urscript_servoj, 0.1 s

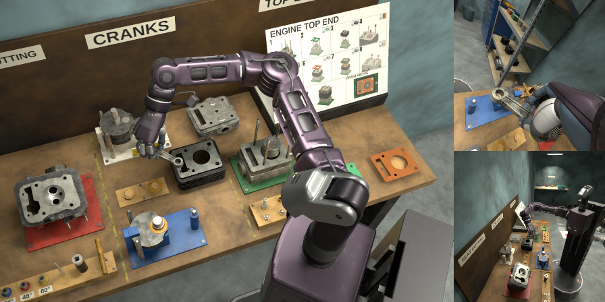R joints 102 53 -96 89 128 -72 -49, 487 -163 266, -10 0 -100, 13 99 -1, 15, tips 13 26 104, 20 53 105, 5 55 104, -9 36 47, -18 35 42. Torso joints 652. Base. Camera 103 353 1210, 20 -52 -83, -91 -42 4
servoj([1.7799, 0.9196, -1.6782, 1.5539, 2.2273, -1.2623, -0.8503])
rq_move(208)
set_thumb([0.013, 0.026, 0.104])
set_index([0.020, 0.053, 0.105])
set_middle([0.005, 0.055, 0.104])
set_ring([-0.009, 0.036, 0.047])
set_little([-0.018, 0.035, 0.042])
set_torso([0.652])
set_base([0.000, 0.000, 0.0000])

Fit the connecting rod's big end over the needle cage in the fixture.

servoj([1.7561, 0.9043, -1.6697, 1.5630, 2.2367, -1.2791, -0.9057])
rq_move(255)
set_thumb([0.015, 0.046, 0.097])
set_index([0.018, 0.042, 0.102])
set_middle([0.005, 0.047, 0.100])
